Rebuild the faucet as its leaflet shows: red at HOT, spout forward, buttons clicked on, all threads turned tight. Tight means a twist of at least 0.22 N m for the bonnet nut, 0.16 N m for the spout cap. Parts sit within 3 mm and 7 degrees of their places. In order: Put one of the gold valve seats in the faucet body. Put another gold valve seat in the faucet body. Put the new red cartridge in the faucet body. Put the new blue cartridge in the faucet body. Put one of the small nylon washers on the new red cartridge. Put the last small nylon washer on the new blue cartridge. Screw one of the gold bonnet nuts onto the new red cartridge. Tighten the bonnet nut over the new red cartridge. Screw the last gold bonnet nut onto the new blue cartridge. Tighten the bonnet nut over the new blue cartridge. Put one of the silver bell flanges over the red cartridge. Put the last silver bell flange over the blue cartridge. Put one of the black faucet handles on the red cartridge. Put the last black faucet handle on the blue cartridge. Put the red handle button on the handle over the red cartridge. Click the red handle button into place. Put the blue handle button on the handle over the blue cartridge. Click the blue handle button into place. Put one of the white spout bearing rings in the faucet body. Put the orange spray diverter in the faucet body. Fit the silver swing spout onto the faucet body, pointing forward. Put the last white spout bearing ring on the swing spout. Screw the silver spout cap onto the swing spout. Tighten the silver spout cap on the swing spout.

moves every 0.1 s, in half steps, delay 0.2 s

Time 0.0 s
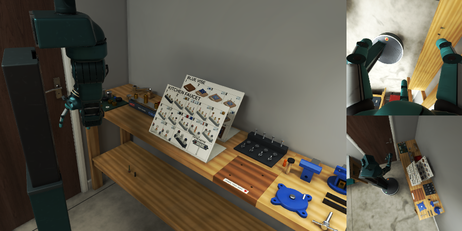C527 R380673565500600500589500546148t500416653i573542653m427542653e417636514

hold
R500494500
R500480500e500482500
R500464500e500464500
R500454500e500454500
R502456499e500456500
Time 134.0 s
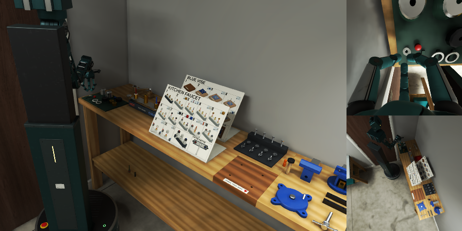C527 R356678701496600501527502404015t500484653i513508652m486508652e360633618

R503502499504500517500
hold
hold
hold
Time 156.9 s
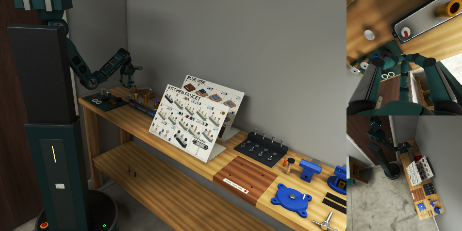C527 R438654664500600500480500402009t500488652i511506652m488507652e389629612

R587472442500514500500
R591472447498514499500
R596472447498512499500
R596474450500510500500
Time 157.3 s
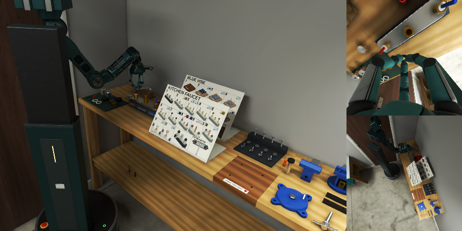C527 R457648651500600500470500405009t500488652i511506652m488507652e401624609

R595476452500510500500
R587484454498508499500
R575498460499506497500
R551524473499504497500
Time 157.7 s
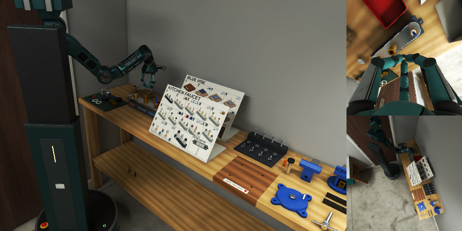C527 R477644641499600500463499407009t500488652i511506652m488507652e414615606

R529546485
R510550495
R503540499
R499522502
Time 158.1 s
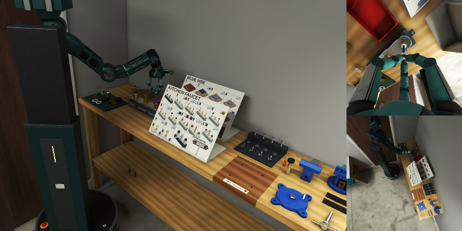C527 R485651637499600500461499408009t500488652i511506652m488507652e417613604

R497508501
hold
R500500500
hold
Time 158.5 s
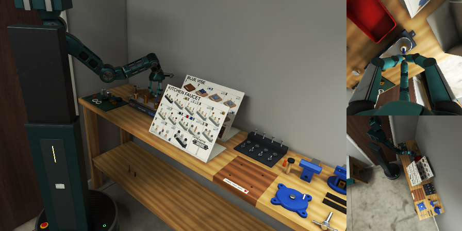C527 R484654637500600500461500408009t500488652i511506652m488507652e416614604

R500506500
R500512500
R500516500
R500516500
R500524500
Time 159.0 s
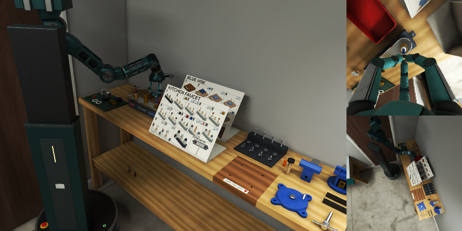C527 R485656637500600500461500408009t500488652i511506652m488507652e416614604

R500532500
R497538501
R497540501
R500532500
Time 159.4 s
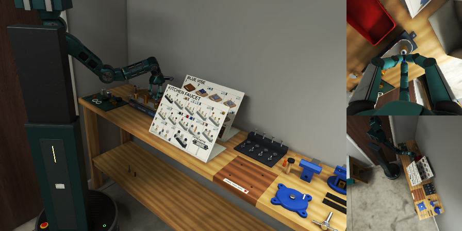C527 R485661637500600500461500408009t500488652i511506652m488507652e415615604

R500520500
hold
R500502500
hold
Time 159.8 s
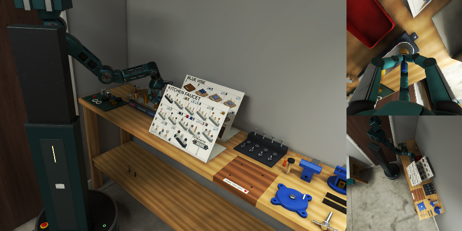C527 R484667637500600500461500408009t500488652i511506652m488507652e414616604

hold
hold
hold
R500500500t500512494i485491490m516491490
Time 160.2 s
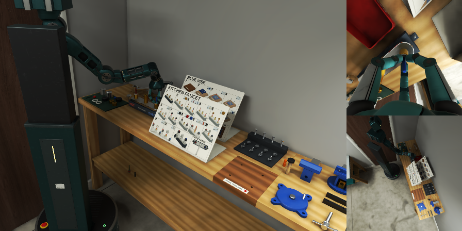C527 R484667637500600500461500408009t500488652i511506652m488507652e414616604

Rt500502497i495497495m506496495
Rt500492500i506504499m495503499
Rt500488501i510506501m491505501
Rt500487502i512507502m489506502
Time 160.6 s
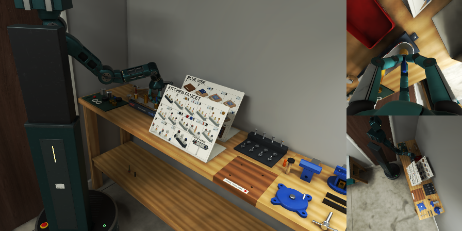C527 R485667637500600500461500408010t500487651i511506651m488507652e414616604

Rt500493501i507504502m493504502
Rt500498500m497502500
hold
Rt500501500
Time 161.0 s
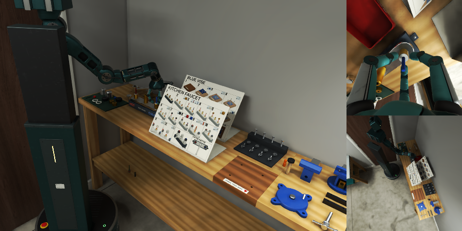C527 R485667637500600500461500408033t500475652i522512653m479512652e414616604

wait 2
R500486500
R500470500
R500446500
R500428500
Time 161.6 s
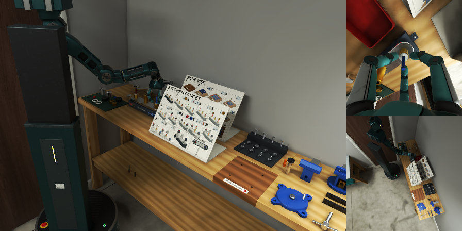C527 R485664637500600500461500408033t500475653i522512653m478512652e414615604

R500416500
R497418501t500497500i502501500m498501500
R490434505t500493500i506503500m494503500
R476458511502496501500
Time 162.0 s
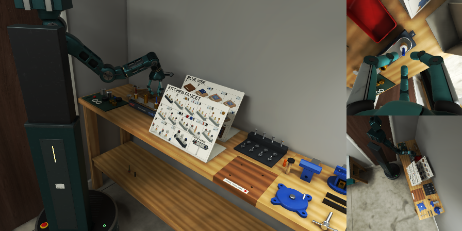C527 R484648637500600500461500408034t500475653i522513653m478513652e417613605

R453482522502490501500
R431502534499486502500
R414514542499482502500
R407518545500480500500
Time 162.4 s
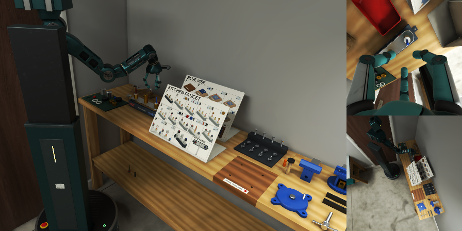C527 R476643641500600500467500406046t500469653i527516653m473516652e414616606

R406520547500478500500
R408520548499476502500
R411520550499474502500
R412522555501474503500
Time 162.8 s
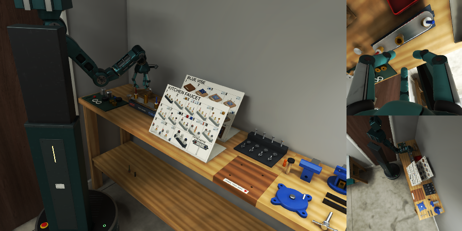C527 R456647651500600500483500402046t500469653i527516653m473516652e402624609

R418524561502474501500
R420528565500472500500
R422536562500472500500
R422546552501474503500
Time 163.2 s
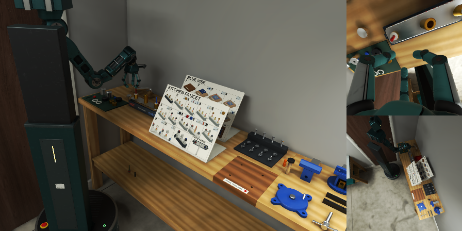C527 R438652664501600500502500400046t500469653i527516653m473516652e392628613

R421556537502476501500
R421564528502476501500
R419566519500476500500
R421564516500478500500
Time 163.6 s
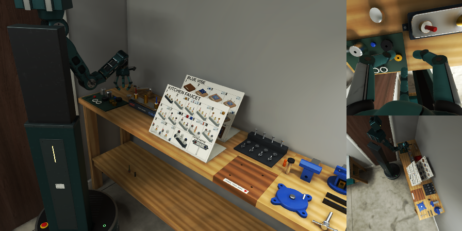C527 R421664673500600500521500402046t500469653i527516653m473516652e382631612

R428562513502478501500
R438556512502480501500
R460546507
R482534503
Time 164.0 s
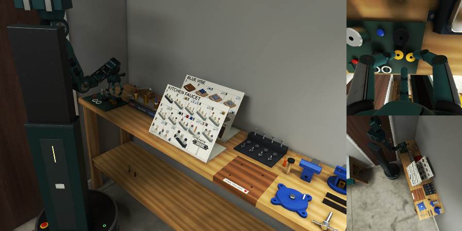C527 R406677676500600500536500407046t500469653i527516653m473516652e373635608

R496522500
R500512500
R502506501
R500504500
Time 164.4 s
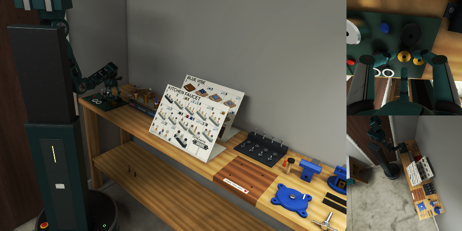C527 R403682676500600500537500407046t500469653i527516653m473516652e372635607

hold
hold
hold
R500508500
R500516500
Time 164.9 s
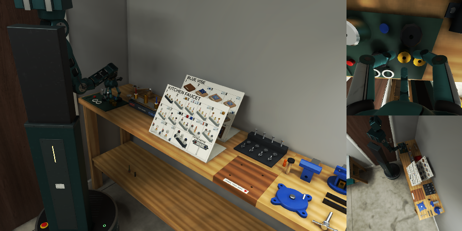C527 R403682676500600500537500407046t500469653i527516653m473516652e372635607

R498520499
R497520501
R497518501
R500514500
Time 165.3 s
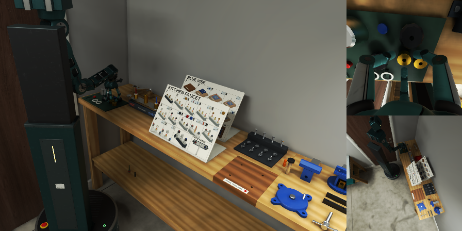C527 R403686676500600500537500407046t500469653i527516653m473516652e371635606

hold
hold
hold
Rt500505500i495497500m504498500
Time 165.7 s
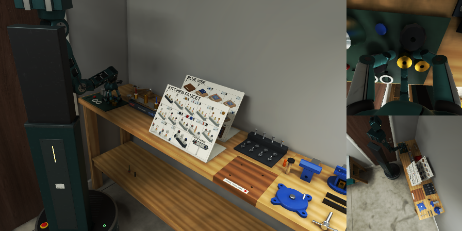C527 R403688676500600500537500407046t500469653i527516653m473516652e371635606

hold
Rt500505500i495497500m504498500
Rt500505500i495497500m504498500
Rt500505500i495497500m504498500
Rt500505500i495497500m504498500
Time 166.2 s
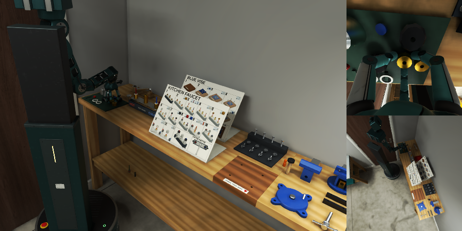C527 R403688676500600500537500407035t500475653i522513653m477513652e371635606

Rt500504498i494497497m505497498
Rt500512495i484491492m515491493
Rt500519491i475486485m524486486
Rt500521489i473485483m527485484
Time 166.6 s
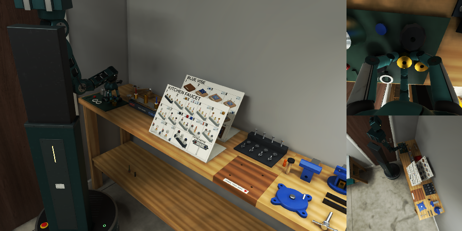C527 R403688676500600500537500407031t500477652i520511653m478513652e371635606

hold
hold
R500486500
R500470500
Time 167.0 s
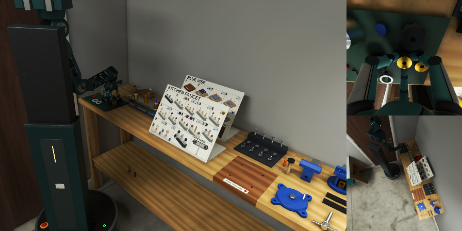C527 R403688676500600500537500407029t500478652i519511652m479512652e371635606

R507454500
R516444501
R535438501500508500500
R555438500500518500500
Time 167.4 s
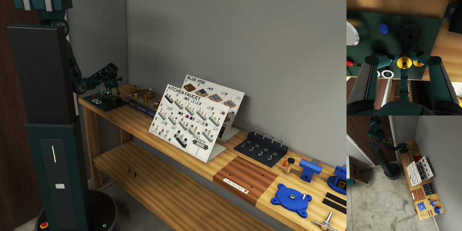C527 R405679676500600500537500407029t500478652i519511652m479512652e373635608

R571436496499522502500
R580434494499524502500
R584432492500524500500
R584434487498522499500
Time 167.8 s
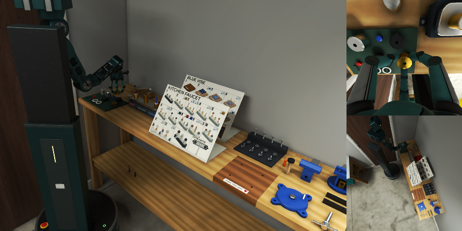C527 R418666675499600500523500403029t500478652i519511652m479512652e381632613

R587442487498522499500
R590454489500524500500
R582470491500522500500
R566486493500516500500
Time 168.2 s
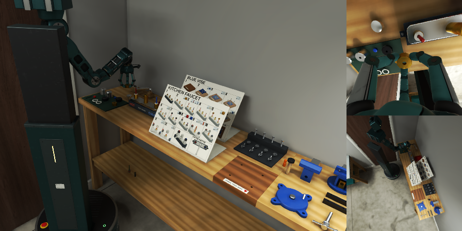C527 R437654673499600500507500400029t500478652i519511652m479512652e393625617

R541504495499510497500
R520514499
R506512499
hold
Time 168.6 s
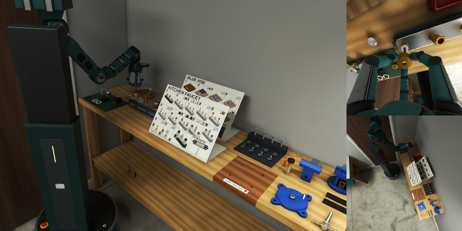C527 R447654672500600500498500400029t500478652i519511652m479512652e398622618

hold
R500512500
R500522500
R500526500
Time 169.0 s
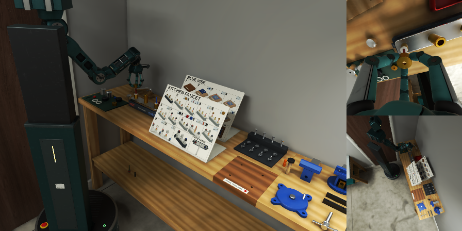C527 R447655672500600500498500400029t500478652i519511652m479512652e398623618

R499524502
R497522501
R500520500
R500526500
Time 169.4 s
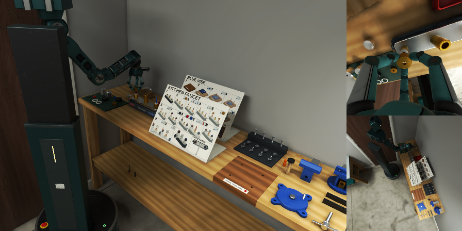C527 R447660672500600500498500400029t500478652i519511652m479512652e397624617

R500534500
R500530500
R500522500
R500516500
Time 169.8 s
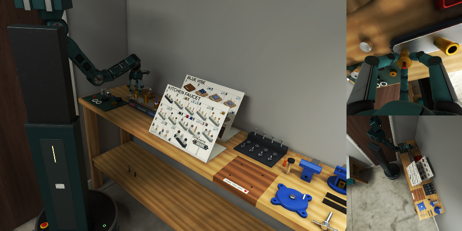C527 R447666672500600500498500400029t500478652i519511652m479512652e395625616

R498514499
hold
R500502500
hold
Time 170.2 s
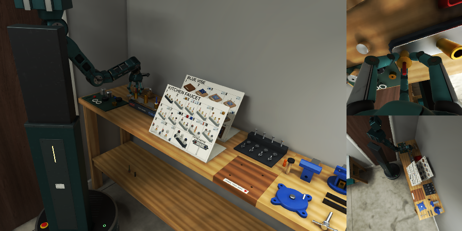C527 R447669672500600500498500400029t500478652i519511652m479512652e395625616

Rt500519491i473486484
R500500500500506500500t500518492i475487485m524487486
R500500500500532500500t500516493i477488487m522488488
R500500500500562500500t500515493i479489488m520489489
R499500502500580500500t500514494i480490489m519490490
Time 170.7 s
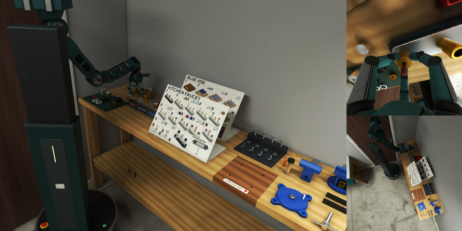C527 R447669672500600500489500401029t500478652i519511652m479512652e394626616

R499500502500578500500t500510496i485493493m514492494
R499500502503548499500t500504499i494497498m505497498
R499500502501518498500t500499500i499500500m499500500
Rt500499500i501500500
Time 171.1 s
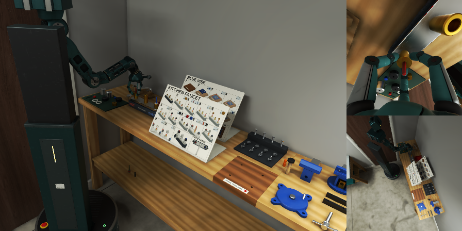C527 R447669672500600501443500418030t500478652i520511653m479512652e389628615

Rt500498500i501501500m499501500
Rt500498500i501501500m498501500
Rt500497499i502501499
hold
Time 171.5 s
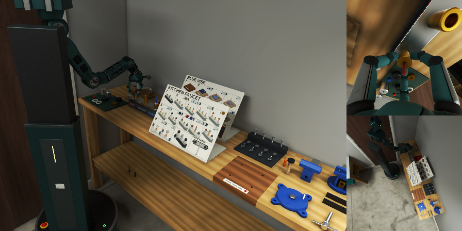C527 R447669672500600500442500418035t500475652i522513653m477513652e389628615

Rt500499500m500500499
R500500500
R500500500500492500500t500499500i501501500m501500500
R500500500499454502500t500499500
R501502498499412502500m499500501
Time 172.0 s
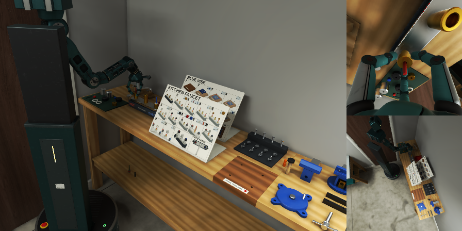C527 R447669672500600500443500418038t500473652i523513652m476514652e389628615

R503500499500390500500
R503500499500386500500
R502500501502386501500
R502500501502386501500
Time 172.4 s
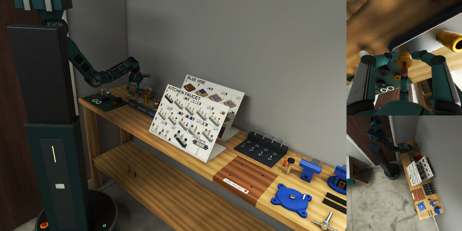C527 R447669672500600499502499400039t500472652i524514652m476514652e397624617

R502498501500386500500
R500498500500394500500t500502500i498499500m502499500
R499498502500432500500t500501500m503499499
R499498502500484500500t500505498i493496497m508495497
